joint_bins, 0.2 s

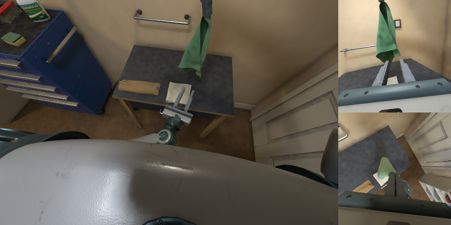R joints 117 8 -103 78 108 -103 109, 629 -45 1222, 4 -31 -95, -68 -70 20, 2. L joints 4 18 -68 126 114 60 -114, 473 -29 951, 97 -25 -1, -25 -97 0, 36. Torso joints 769. Base. Camera 114 10 1471, 41 6 -91, 15 -99 0

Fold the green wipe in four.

130 125 122 124 134 130 139 0 126 123 128 125 121 131 128 72 128 128 128 128
